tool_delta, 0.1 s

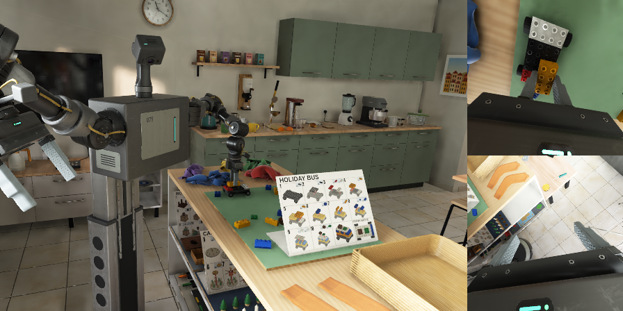R -293 212 547, 56 83 0, -8 6 -100, 110. L 30 616 1767, 1 100 0, 43 0 -90, 30. Base. Camera 702, 1 26 97, 100 -5 0

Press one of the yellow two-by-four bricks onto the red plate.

R500500500 L491499504500500508470 B500500500
